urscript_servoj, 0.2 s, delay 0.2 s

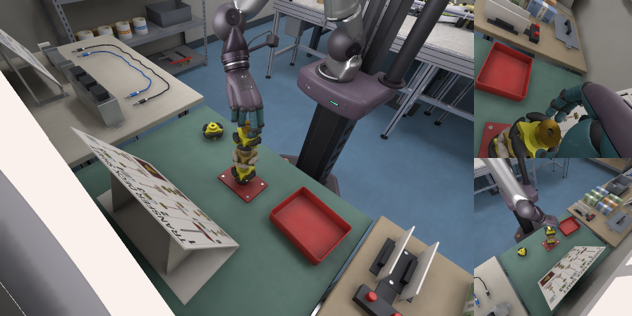R joints 29 29 30 97 28 52 -93, 522 62 249, -1 0 -100, 29 96 0, 44, tips 15 17 124, 24 76 126, 6 77 125, -10 40 64, -22 39 57. Torso joints 697. Camera 853 410 655, -44 -51 -74, -79 61 4
servoj([0.5129, 0.4984, 0.5227, 1.6960, 0.4943, 0.9104, -1.6289])
rq_move(137)
set_thumb([0.015, 0.017, 0.124])
set_index([0.024, 0.076, 0.126])
set_middle([0.006, 0.077, 0.125])
set_ring([-0.010, 0.040, 0.064])
set_little([-0.022, 0.039, 0.057])
set_torso([0.697])

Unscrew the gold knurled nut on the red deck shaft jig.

servoj([0.2643, 0.2597, 0.2986, 1.9805, 0.5146, 0.3572, -0.8536])
rq_move(138)
set_thumb([0.015, 0.016, 0.124])
set_middle([0.006, 0.077, 0.126])
set_ring([-0.010, 0.040, 0.066])
set_little([-0.021, 0.039, 0.059])
